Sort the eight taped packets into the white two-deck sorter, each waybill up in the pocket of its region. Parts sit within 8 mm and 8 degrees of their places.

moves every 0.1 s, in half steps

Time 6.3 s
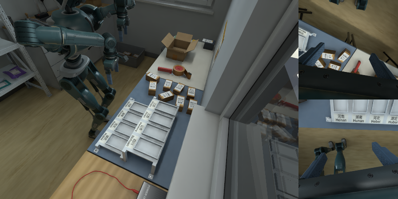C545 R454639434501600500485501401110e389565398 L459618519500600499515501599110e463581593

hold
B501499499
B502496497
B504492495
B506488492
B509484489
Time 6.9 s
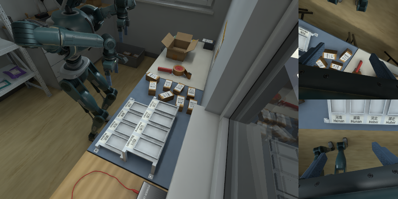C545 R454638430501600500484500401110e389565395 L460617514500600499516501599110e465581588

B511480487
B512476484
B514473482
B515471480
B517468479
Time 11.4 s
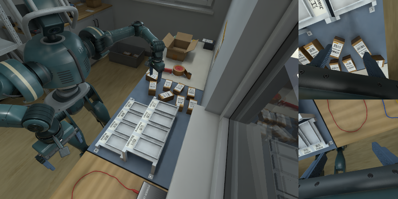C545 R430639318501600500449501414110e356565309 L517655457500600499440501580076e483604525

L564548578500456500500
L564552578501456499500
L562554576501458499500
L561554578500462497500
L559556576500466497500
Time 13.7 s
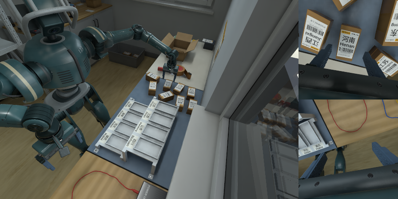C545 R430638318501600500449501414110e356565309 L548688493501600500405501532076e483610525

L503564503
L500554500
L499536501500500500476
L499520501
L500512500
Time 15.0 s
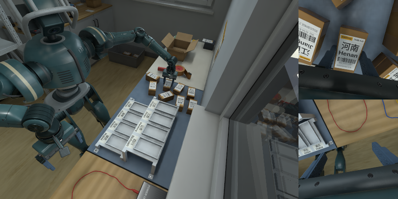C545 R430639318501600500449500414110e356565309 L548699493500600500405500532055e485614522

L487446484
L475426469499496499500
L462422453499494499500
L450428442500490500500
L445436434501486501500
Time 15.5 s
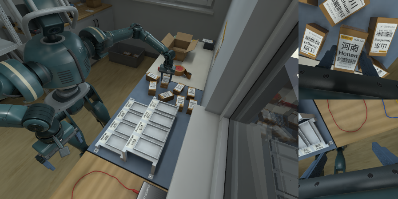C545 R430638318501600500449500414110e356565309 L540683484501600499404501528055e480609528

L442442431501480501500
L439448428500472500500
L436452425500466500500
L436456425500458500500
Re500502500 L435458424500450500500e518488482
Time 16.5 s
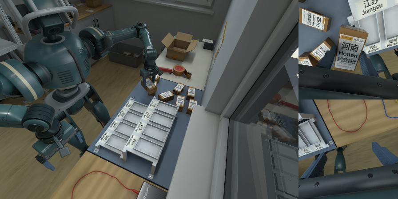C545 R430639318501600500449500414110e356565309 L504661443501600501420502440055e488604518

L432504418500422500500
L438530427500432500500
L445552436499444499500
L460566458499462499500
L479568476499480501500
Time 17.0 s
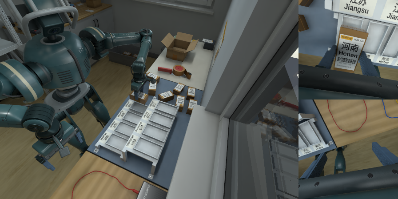C545 R430639318501600500449500414110e356565309 L490672427501600501457501410055e497607502

L493554490499490501500
L497534497
L500514500
L500504500
hold
hold
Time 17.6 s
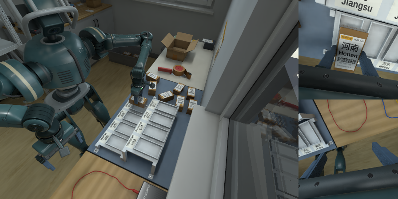C545 R430639318501600500449501414110e356565309 L489679426500600501460501408055e498611500

L513518501e500502497
L523538500e501506496
L520552500
L510554499
L503548500
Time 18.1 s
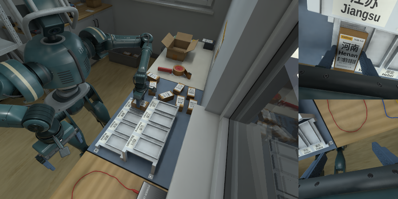C545 R430639318501600500449501414110e356565309 L493688426500600501460501408055e498614499

L500538500
L500522500
L500510500500500500521
hold
L500504500
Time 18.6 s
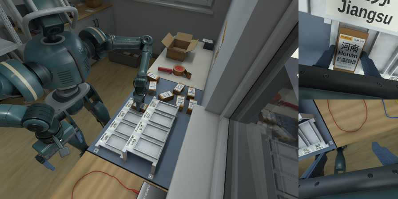C545 R430639318501600500449501414110e356565309 L493694426500600501460501408066e498616498

hold
hold
hold
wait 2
L500486500
L500468503
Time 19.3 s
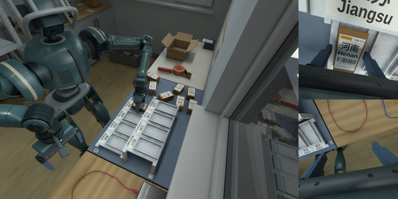C545 R430639318501600500449501414110e356565309 L493694426500600501460501408076e498616498

L503444511
L509428528
L514432557500504500500
L520448582500506500500
L523466599500506500500
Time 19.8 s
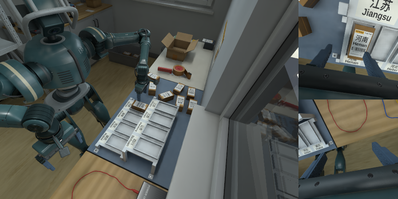C545 R430639318501600500449501414110e356565309 L496678437501600501458501409076e492610511

L524478603501506501500
L524486606501508501500
L527492606500510500500
L527496606500510500500
L526498605501510501500
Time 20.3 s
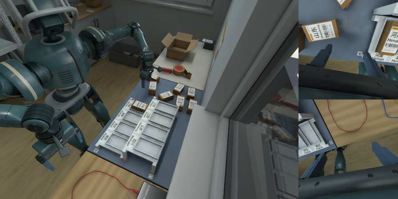C545 R430639318501600500449501414110e356565309 L503674465501600500451500413076e473608534

L524500606501510501500
L526504607500510500500
Re500498500 L527506606500508500500e435502534
L527508606500508500500
L527516603500508500500
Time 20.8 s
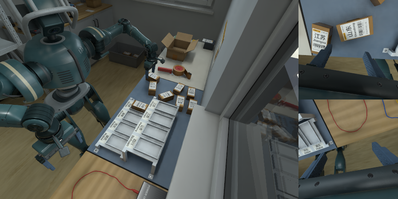C545 R430638318501600500449501414110e356565309 L510675493500600500444500417076e456607544

L523524602503508500500
L521532586501506499500
L517538568500504500500
L511534540
L504526518
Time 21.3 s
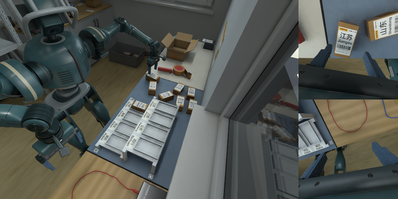C545 R430639318501600500449501414110e356565309 L515683513500600500441500420076e451606546

L501514504501502499500
hold
hold
hold
L504520501
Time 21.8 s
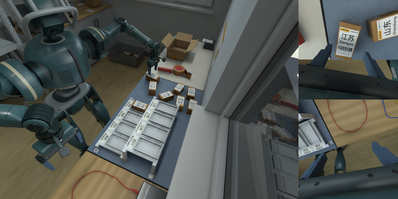C545 R430639318501600500449501414110e356565309 L515685513501600501440501420076e451606546

L507540504
L506556506
L503562503
L500552500
L500538500500500500476
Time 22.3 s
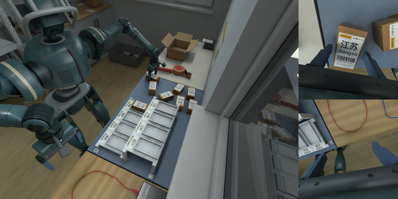C545 R430639318501600500449500414110e356565309 L516698514500600501440501420076e457607544

L500520500
L500510500
L500504500
hold
hold
L500502500500500500496
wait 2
L500488500
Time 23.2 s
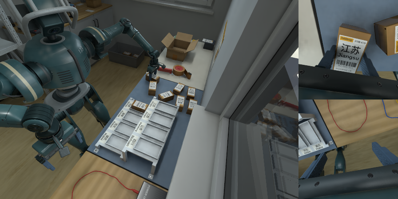C545 R430639318501600500449501414110e356565309 L517701514501600501440501420055e458607543

L499468499e482502507
L501436496e469502511
L503412489e470500513
L507402467500498500500e486502506
L510408445
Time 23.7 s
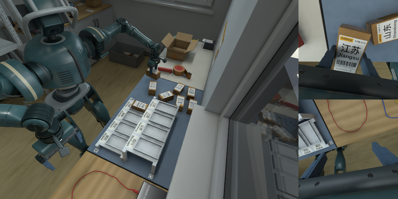C545 R430638318501600500449501414110e356565309 L517686512501600501440501420055e453607545

L514422424500496500500
L515434411500494500500
L517446401500494500500
L517456398500494500500
L518462394500494500500
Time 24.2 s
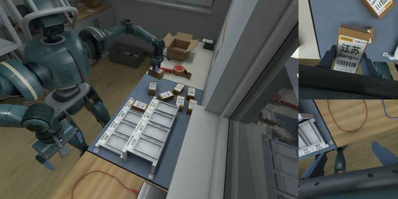C545 R430638318501600500449500414110e356565309 L521667488501600501444501417055e465607539

L518466394500492500500
L520468392500492500500
Re499500499 L520470392500492500500e572484433
L520470392500492500500
L520470392499492499500
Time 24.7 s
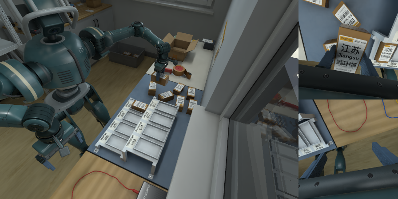C545 R430638318501600500449500414110e356565309 L525658459500600501450501413055e484604523

L518472391499492499500
L518472391500492500500
L518474391500492500500
L520476392500494500500
L520482390499494499500
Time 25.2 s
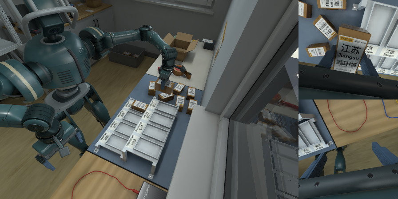C545 R430639318501600500449500414110e356565309 L530652431500600501456501410055e498601499

L518490391499494499500e527484397
L517508404e518492408
L514518424500496497500
L508528452
L504526479
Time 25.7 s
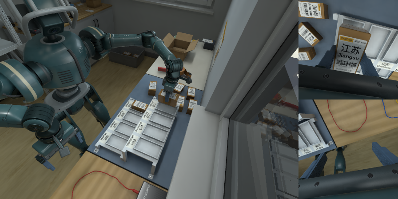C545 R430639318501600500449500414110e356565309 L533654408501600501460501408055e503600477

L501516496
hold
hold
hold
L500518503
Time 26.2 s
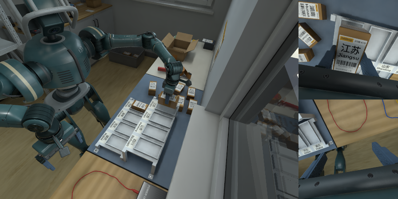C545 R430639318501600500449501414110e356565309 L533656408501600501460501408055e503601477

L501538504
L501552504
L501552501
L499548501
L500538500
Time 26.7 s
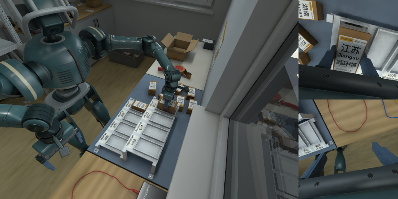C545 R430639318501600500449501414110e356565309 L534668408501600501460501408055e503606477

L500524500
L500512500500500500521
hold
hold
hold
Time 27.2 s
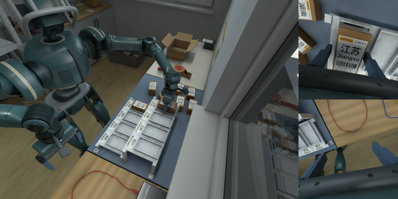C545 R430639318501600500449501414110e356565309 L534671408501600501460501408076e503608477

hold
hold
L500486500
L500466500
L499436504
L496416516499506501500
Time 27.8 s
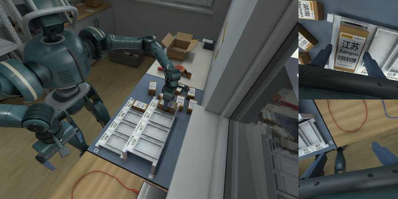C545 R430639318501600500449501414110e356565309 L533664409501600501460501408076e503605477

L487424547499518501500
L477450579501532501500
L473484600501546501500
L470510606500554500500
L470528606499558501500
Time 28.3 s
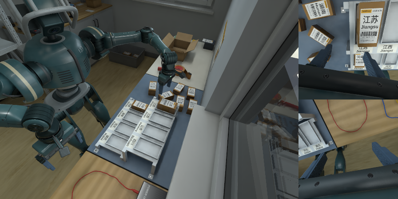C545 R430639318501600500449501414110e356565309 L529654426501600501437501422076e498602498

L470536606500560503500
L470542603501562501500
L472546602501562501500
L472548602500560503500
L472550599500556503500
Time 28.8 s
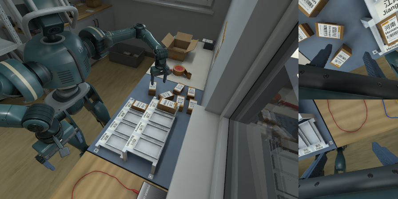C545 R430639318501600500449501414110e356565309 L521665456501600500404501471076e485606522

L470556598500552500500
L473558592500546500500
L477558579500538500500
L482556564500526500500
L489546540500516500500
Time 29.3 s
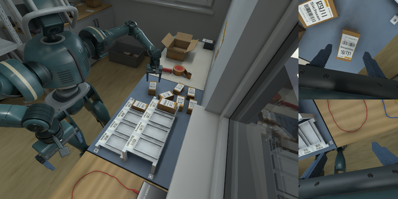C545 R430638318501600500449501414110e356565309 L515680478502600500400502508076e469607537

L494532520
L500516506
L500506503501500501500
hold
hold
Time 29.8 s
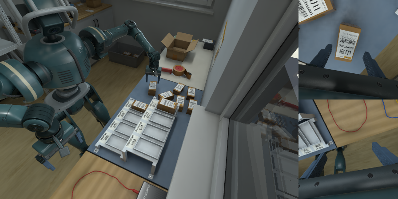C545 R430639318501600500449501414110e356565309 L514685481501600500401501511076e468608537

L504518501
L508538503
L507556504
L503562503
L499554501
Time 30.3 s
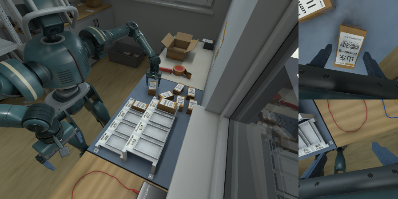C545 R430639318501600500449500414110e356565309 L516695481501600500401501511076e471609535

L500538500499500499476
L500520500
L500510500
L500504500
hold
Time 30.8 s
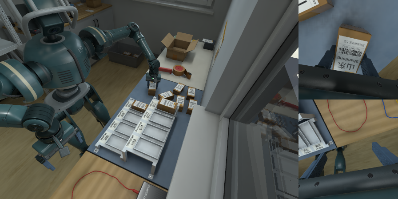C545 R430639318501600500449501414110e356565309 L516701481501600500401501511055e473610534

hold
L500502500500500500496
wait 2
L500488500
L500468497
L501436487500504500500
L499412473500508500500
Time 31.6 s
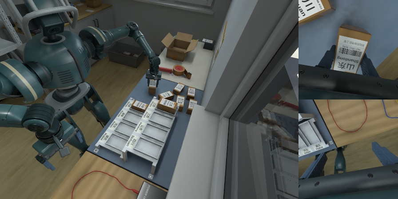C545 R430639318501600500449500414110e356565309 L516692480501600500401501513055e471609535

L500402455500514500500
L501408442501518501500
L501416425501526501500
Re501500501 L500424415500532500500e549488459
L500432409500538500500
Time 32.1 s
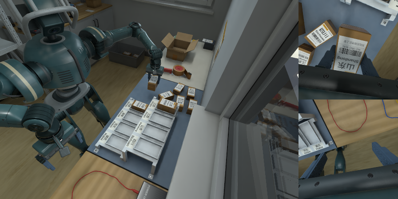C545 R430639318501600500449500414110e356565309 L515669462501600500406501535055e478607530

L501438405500544500500
L500450398499548501500
L501454394499552501500
L500458393500554500500
L500462393500556500500e548478412
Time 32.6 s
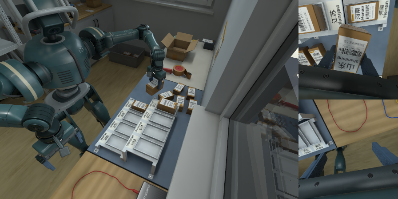C545 R430638318501600500449500414110e356565309 L515656435500600500431500573055e493603510

L500466393497558500500
L501468391497560500500
L500472390500560500500
L500472387500560500500
L500476387500558500500
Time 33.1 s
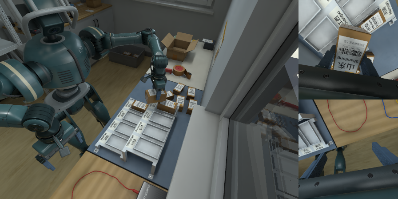C545 R430639318501600500449500414110e356564309 L514649406500600500479500598055e502599484

L500478390499558499500
L500484390499556499500
L500488387499552501500
L500500387499548501500
L500512390499544499500
